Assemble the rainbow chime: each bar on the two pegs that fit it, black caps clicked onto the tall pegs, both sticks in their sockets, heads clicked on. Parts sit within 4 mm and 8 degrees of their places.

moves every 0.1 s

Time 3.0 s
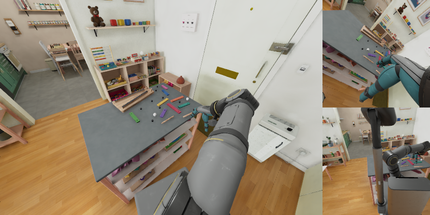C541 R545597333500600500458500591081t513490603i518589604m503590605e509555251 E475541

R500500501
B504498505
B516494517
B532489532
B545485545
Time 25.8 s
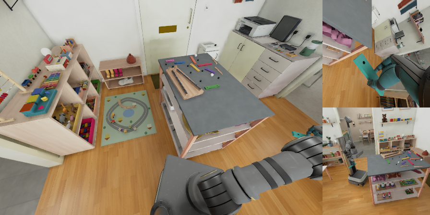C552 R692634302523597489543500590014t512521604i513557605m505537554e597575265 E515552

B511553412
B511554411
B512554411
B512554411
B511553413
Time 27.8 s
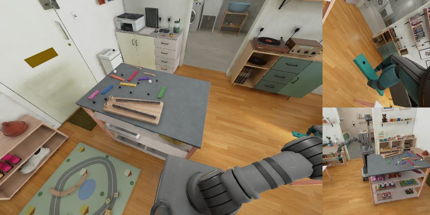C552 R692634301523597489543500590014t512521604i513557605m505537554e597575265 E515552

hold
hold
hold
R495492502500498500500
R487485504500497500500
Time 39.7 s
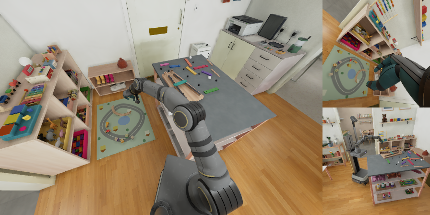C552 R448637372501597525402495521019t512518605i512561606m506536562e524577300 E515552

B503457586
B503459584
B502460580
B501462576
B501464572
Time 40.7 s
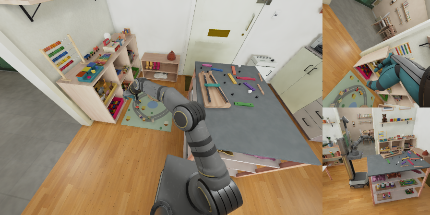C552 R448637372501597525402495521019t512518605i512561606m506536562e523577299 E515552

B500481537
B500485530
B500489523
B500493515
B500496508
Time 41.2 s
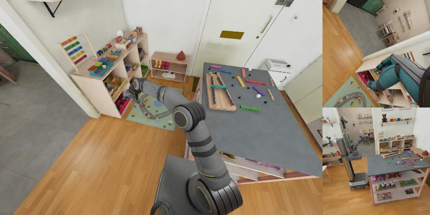C552 R448637372501597525402495521019t512518605i512561606m506536562e523577299 E515552

B500497502
B499493500
B498485499
B498477500
B498470500
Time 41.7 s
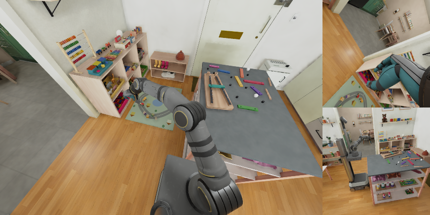C552 R449637372501597525402495521019t512518605i512561606m506536562e523577299 E515552

B497464500
B497457499
B496451499
B496445500
B495441500
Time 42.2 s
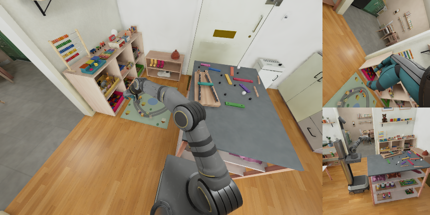C552 R449637372501597525402495521019t512518605i512561606m506536562e521577300 E515552

B495436500
B494433499
B494429499
B494427499
B494425500
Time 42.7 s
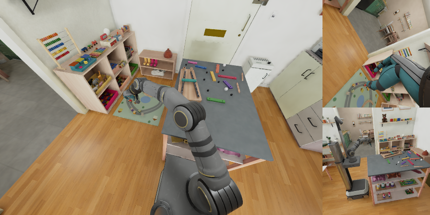C552 R448637372501597525402495521019t512518605i512561606m506536562e520577300 E515552

B494424500
B494423499
B494423499
B494425499
B494427500
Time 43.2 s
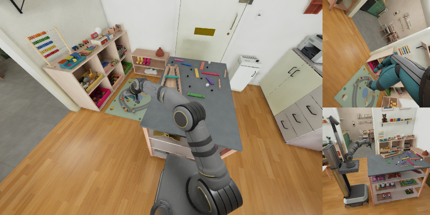C552 R448637372501597525402495521019t512518605i512561606m506536562e520577300 E515552

B495430500
B495432500
B495436499
B495441499
B496446500
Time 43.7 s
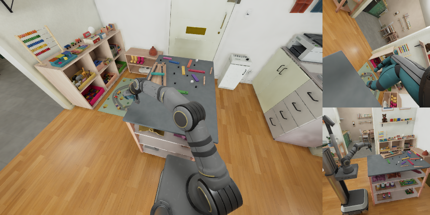C552 R448637372501597525402495521019t512518605i512561606m506536562e521577300 E515552

B496452500
B497458500
B497464499
B498471500
B498478500
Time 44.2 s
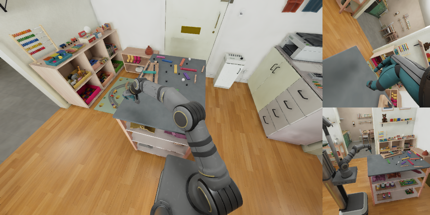C552 R448637372501597525402495521019t512518605i512561606m506536562e522577299 E515552

B499485500
hold
B500497502
B500496507
B500491515
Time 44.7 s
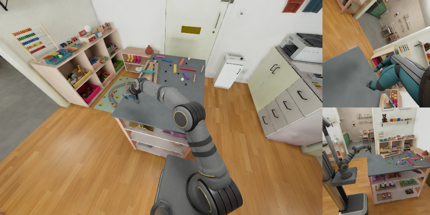C552 R448637372501597525402495521019t512518605i512561606m506536562e524577299 E515552

B501487523
B501483530
B501479536
B502475543
B503471549
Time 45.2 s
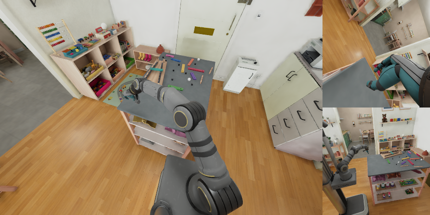C552 R448637372501597525402495521019t512518605i512561606m506536562e524577299 E515552

B503468555
B503464561
B504462567
B504459572
B505457575
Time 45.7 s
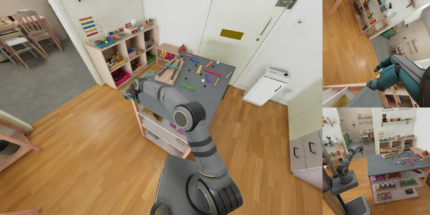C552 R448637372501597525402495521019t512518605i512561606m506536562e524577300 E515552

B505454579
B505452582
B505451585
B506450587
B506449589
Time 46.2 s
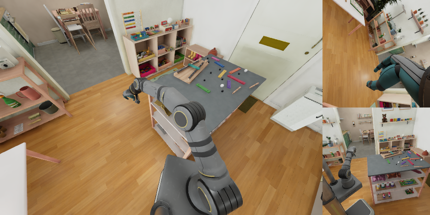C552 R448637372501597525402495521019t512518605i512561606m506536562e523577300 E515552

B506448589
B506448589
B507449589
B507450588
B506450586
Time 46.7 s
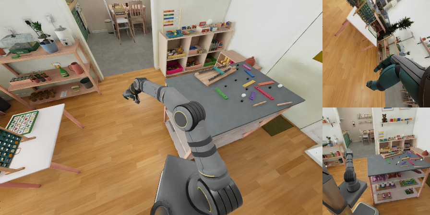C552 R448637372501597525402495521019t512518605i512561606m506536562e523577300 E515552

B505451584
B505453581
B505456578
B505458574
B504460569
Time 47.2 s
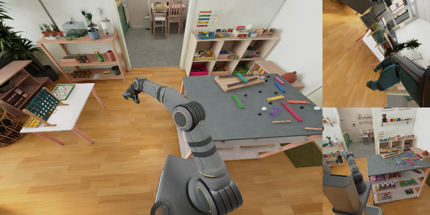C552 R448637372501597525402495521019t512518605i512561606m506536562e523577300 E515552

B503463564
B503466559
B503470553
B503473546
B502477540
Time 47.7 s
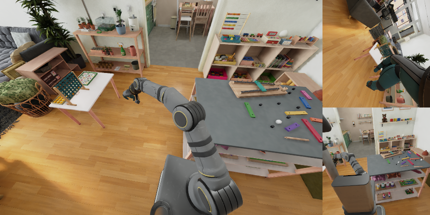C552 R448637372501597525402495521019t512518605i512561606m506536562e523577299 E515552

B501480534
B501485527
B500489519
B500493511
hold
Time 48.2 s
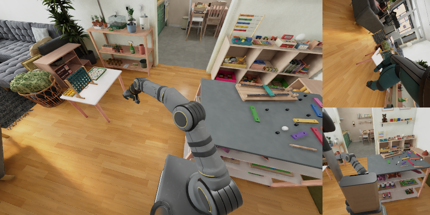C552 R448637372501597525402495521019t512518605i512561606m506536562e523577299 E515552

B500496501
B499491500
B499484500
B498477500
B497470500
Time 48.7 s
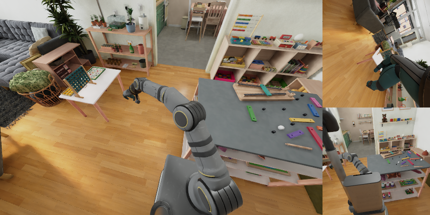C552 R449637372501597525402495521019t512518605i512561606m506536562e523577299 E515552

B496463499
B496458499
B496452500
B495447500
B494442500
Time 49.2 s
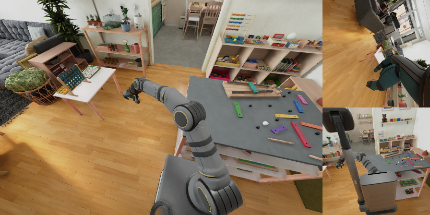C552 R449637372501597525402495521019t512518605i512561606m506536562e521577299 E515552

B494438499
B494435500
B493431500
B493428500
B493426499
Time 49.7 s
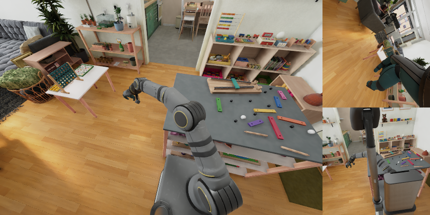C552 R448637372501597525402495521019t512518605i512561606m506536562e520577300 E515552

B493425499
B493423499
B492423500
B492423500
B493424500
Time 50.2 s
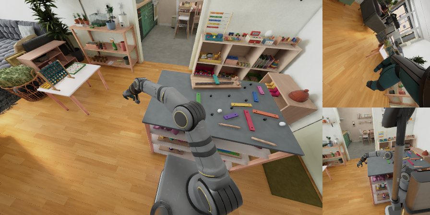C552 R448637372501597525402495521019t512518605i512561606m506536562e520577300 E515552

B493425499
B493428499
B493430500
B494434500
B494437500
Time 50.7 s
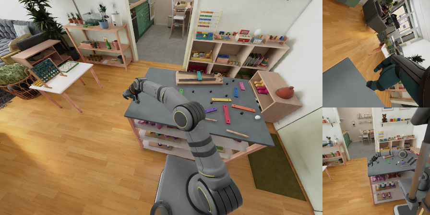C552 R448637372501597525402495521019t512518605i512561606m506536562e520577300 E515552

B494441499
B495446500
B496451500
B496457500
B496463499
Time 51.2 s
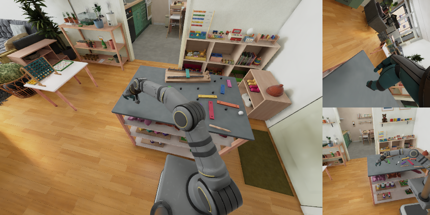C552 R448637372501597525402495521019t512518605i512561606m506536562e521577299 E515552

B497469500
B498475500
B498482500
B499489500
hold
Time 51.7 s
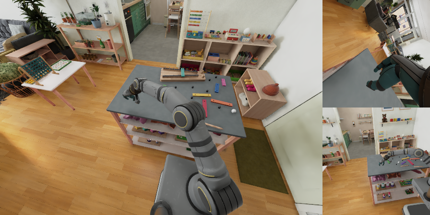C552 R448637372501597525402495521019t512518605i512561606m506536562e523577299 E515552

hold
hold
hold
hold
B501500500
B509502502
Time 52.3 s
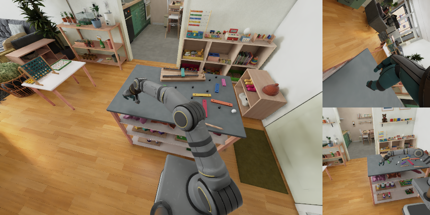C552 R448637372501597525402495521019t512518605i512561606m506536562e524577299 E515552

B523506505
B539511509
B549514511
B553515512
B550514511
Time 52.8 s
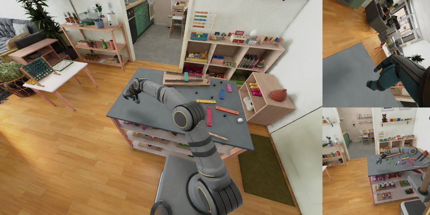C552 R448637372501597525402495521019t512518605i512561606m506536562e524577298 E515552

B540511509
B525506506
hold
hold
hold
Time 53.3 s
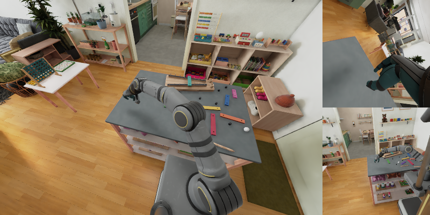C552 R448637372501597525402495521019t512518605i512561606m506536562e524577298 E515552

hold
hold
hold
hold
R507491499499502500500t500497500i500504500
R516484498497505501500t500495500i500505500
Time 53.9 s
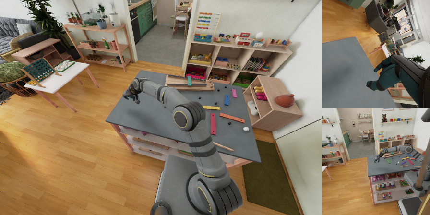C552 R449636372501597525403495522020t512517605i512562606m506536562e524576298 E515552

R535483497495509501500
R552488495493512502500
R564496494492515502500
R569502493491516503500t501499500
R571505492491517503500
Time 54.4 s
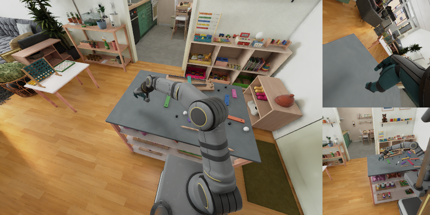C552 R469632370502599516408495539026t512513605i512566606m506537562e536565293 E515552

R572507492491518504500
R572506492491519505500
R572507492490519505500
R572507492490519506500
R572507492490520507500
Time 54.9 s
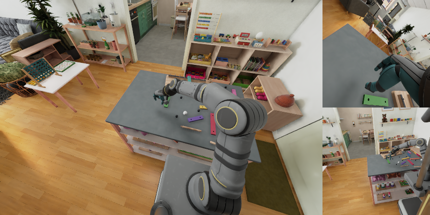C552 R499635366496600502423496563026t513512605i512566606m506537562e550557284 E515552

R572507493491520507500
R573507492492520508500
R572507492492520508500
R573507492493521509500
R572507492493521510500
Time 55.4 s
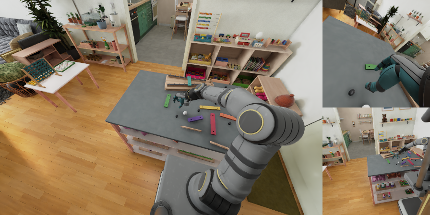C552 R530639362483598493446497584026t513512605i512566606m506537562e560555277 E515552

R573507492494521510500
R573507491494521510500
R573508491495521510500
R572508491496521511500
R572508491497521511500
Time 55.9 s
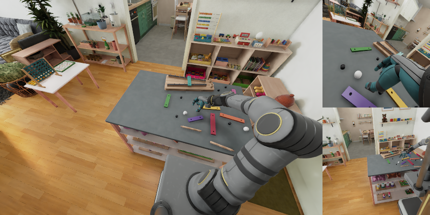C552 R560642358466594494475498597026t513512605i512566606m506537562e570556273 E515552

R572508491497520511500
R572508491498520511500
R572508490499519511500
R572508490499519510500
R572508490500519510500
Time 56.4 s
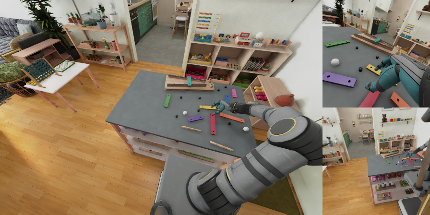C552 R591645354450586504505499600026t513512605i512566606m506537562e582562271 E515552

R572508490500518510500
R571509490501518510500
R570510490502517509500
R563512491502515507500
R553515492502512506500
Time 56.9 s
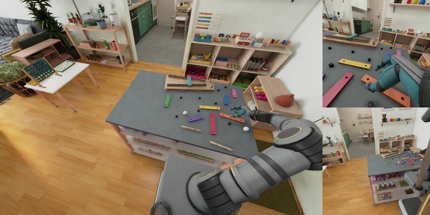C552 R621649350441578519531500595026t513512605i512566606m506537562e594573270 E515552

R536517495501509504500
R521517497501506503500
R509512499
hold
hold
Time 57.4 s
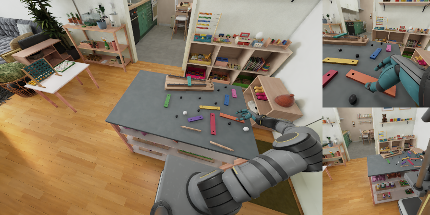C552 R630654349439575525539500592026t513512605i512566606m506537562e599580270 E515552

hold
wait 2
R499500501
R498501500
hold
R499500500
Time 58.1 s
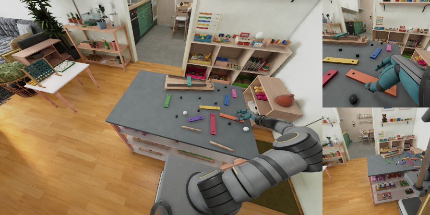C552 R630655349439575525539500592026t513512605i512566606m506537562e599580270 E515552

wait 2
R500506502
R501513502
R501517502
R501517501
R500514501e502508505
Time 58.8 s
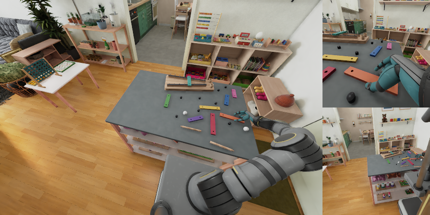C552 R630660349439575525539500592026t513512605i512566606m506537562e600583271 E515552

R500512501
hold
R500504500
hold
R500500500
hold
Rt500503500i500496500
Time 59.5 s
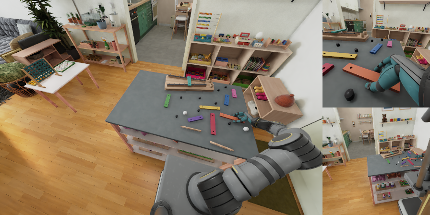C552 R630663350439575525539500592026t513512605i512566606m506537562e601585272 E515552

Rt500505500i500494500
Rt500505500i500494500
Rt500505500i500494500
Rt500504500i500493500
Rt500504500i500493500
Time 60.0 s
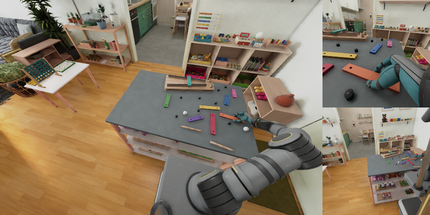C552 R630663350439575525539500592016t513519605i513558606m506537562e601585272 E515552

Rt499504500i500493500
Rt500504499i501494498
Rt501510498i502489497m500500498
Rt501514496i502486495m500500497
R500498500t501509498i501492498
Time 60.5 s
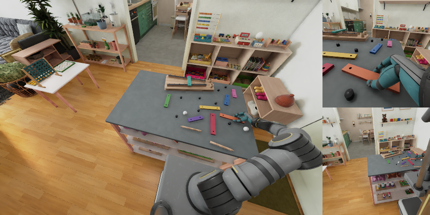C552 R630663349439575525539500592014t513520605i513555606m506537560e600585272 E515552

R500491500t500507498i500494498m500500497
R500482500
R500470500i501493498m500500497
R500459500
R500450500
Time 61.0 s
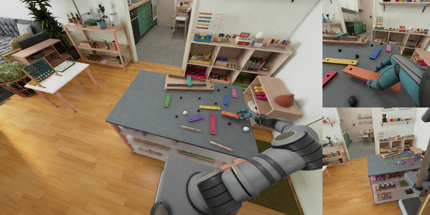C552 R630652349440576525539500592014t513519604i513556605m506537556e598580271 E515552

R500447501m500500498
R499451501
R499460500i501492498m500501498
R500474500t501507499i501493498
hold
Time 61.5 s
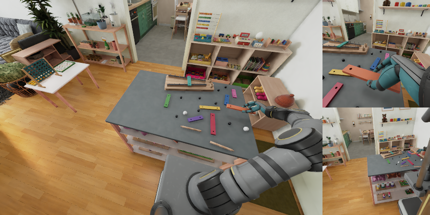C552 R630635349440576525539500592015t513519604i513555605m506538554e593571269 E515552

hold
hold
R500500500
hold
B500506500
B501515500
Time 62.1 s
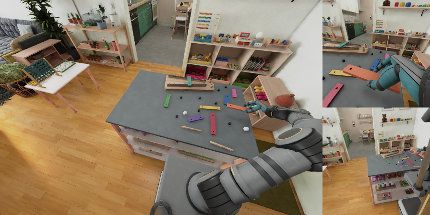C552 R630635350439575525539500592015t513519604i513555605m506538554e592571269 E515552

B503527500
B504538500
B505548500
B505556500
B506563500
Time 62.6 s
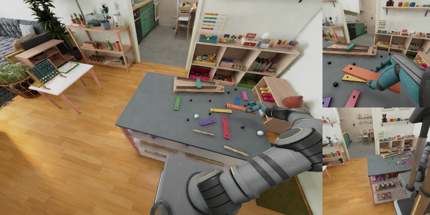C552 R630634350439575525539500592015t513519604i513555605m506538554e595571268 E515552

B506567500
B506570500
B506570500
B507569500
B507566500
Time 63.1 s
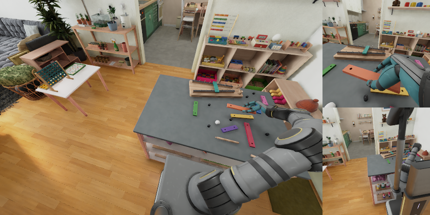C552 R630634349440576525539500592015t513519604i513555605m506538554e596571268 E515552

B506560500
B505553500
B504544500
B503534500
B502523500
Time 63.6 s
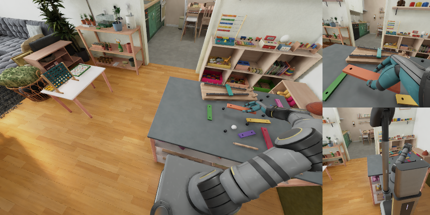C552 R631634349440576525539500592015t513519604i513555605m506538554e595571269 E515552

B501512500
hold
hold
hold
hold
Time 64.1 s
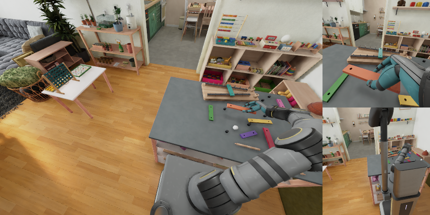C552 R630634349439575525539500592015t513519604i513555605m506538554e593571269 E515552

R498492505496502500500
R496486512490505499500
R492485525483510499500
R488490537478514499500
R486497544477520499500
